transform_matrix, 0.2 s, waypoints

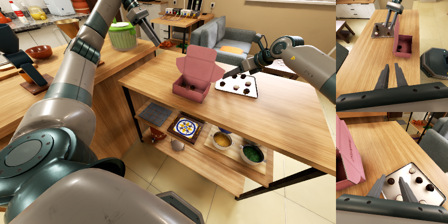R 808 92 80, 32 58 -75, 88 -48 0, 50. L 678 470 214, 20 -58 -79, -94 -33 0, 20. Base. Camera 123 45 435, 57 37 -74, 54 -84 0
right matrix: 0.359 0.878 0.315 0.808 0.663 -0.478 0.577 0.092 0.657 0.002 -0.754 0.080; gripper: 0.050
left matrix: 0.261 -0.944 0.204 0.678 -0.742 -0.331 -0.583 0.470 0.617 0.001 -0.787 0.214; gripper: 0.020
base: 0.000 0.000 0.000

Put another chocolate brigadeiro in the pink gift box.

right matrix: 0.374 0.869 0.324 0.810 0.655 -0.494 0.571 0.095 0.656 -0.001 -0.754 0.060; gripper: 0.046
left matrix: 0.266 -0.941 0.210 0.678 -0.740 -0.339 -0.581 0.470 0.617 -0.001 -0.787 0.214
base: 0.000 0.001 0.000
